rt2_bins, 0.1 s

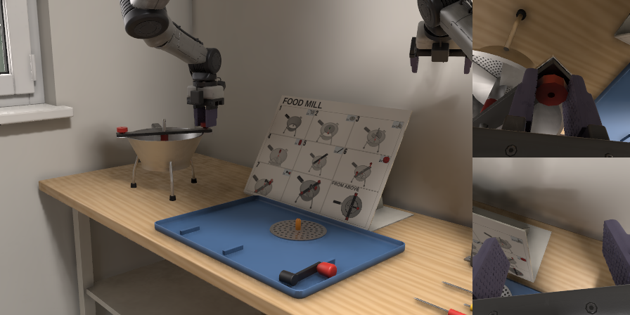R 385 -131 377, 72 -1 -70, -1 -100 0, 94. L 518 493 192, 0 0 -100, -23 -97 0, 28. Base. Camera -881 -168 447, 90 37 -23, 37 -93 0

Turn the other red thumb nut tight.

0 128 128 128 128 128 128 0 128 128 128 128 128 88 212 128 128 128
